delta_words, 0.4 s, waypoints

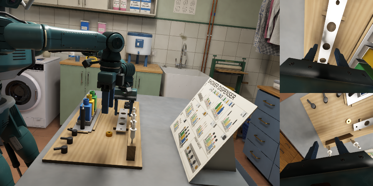R -82 243 690, 0 100 0, 12 0 99, 55. L -42 371 985, 0 100 0, -100 0 -2, 56. Base. Camera 426, 3 26 97, 99 -10 0

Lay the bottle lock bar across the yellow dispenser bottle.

R right 0 L down 21 ccw 1 B500500500
